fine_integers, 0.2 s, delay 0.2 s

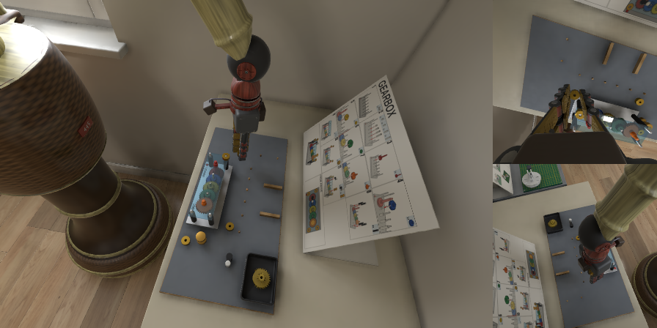R 646 -12 87, 0 0 -100, 25 -97 0, 20. Base. Camera 661 -419 606, 0 57 -82, 99 8 6
64619,-1169,8739,31157,3894,-16,1980,0,0,0

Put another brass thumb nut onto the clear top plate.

63030,-1414,13117,28451,13359,-59,1232,-11,-5,0
